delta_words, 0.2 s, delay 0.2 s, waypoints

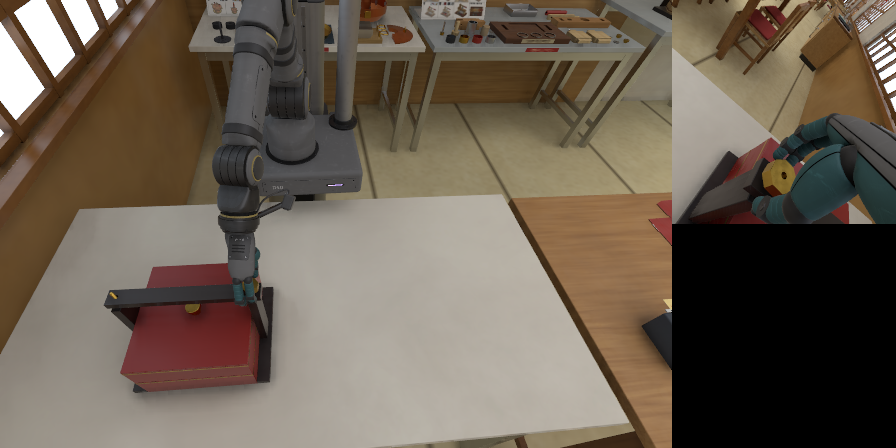R -132 542 301, 0 100 2, -4 2 -100, 37, tips 13 15 104, 20 64 105, 5 64 105. Base. Camera 754, 3 77 64, 100 -4 0

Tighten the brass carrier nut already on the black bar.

R up 4 near 2 tipnear 1 ccw 48 open 1t500500500i500501500m500501500 B500501500
